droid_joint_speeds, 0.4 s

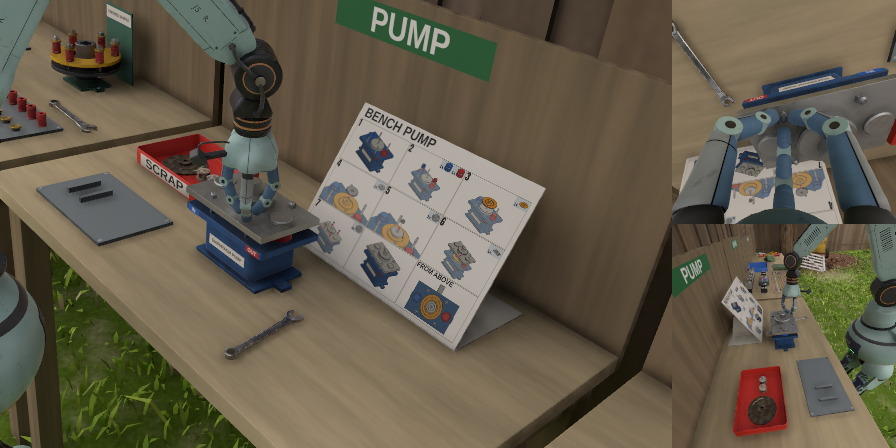R joints 21 13 116 11 42 -76, 399 -134 150, 7 6 -100, 68 73 9, 15, tips 0 -16 147, 13 7 147, -13 8 146. Torso joints 287. Base. Camera -324 -1022 758, 64 60 -48, 73 -68 12

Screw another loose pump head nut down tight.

[0.00, 0.02, 0.02, 0.00, -0.04, -1.91, 0.90, 0.000, 0.000, 0.000, 0.000, 0.000, 0.000, 0.000, 0.000, 0.000, 0.000, 0.000, 0.000, 0.000]
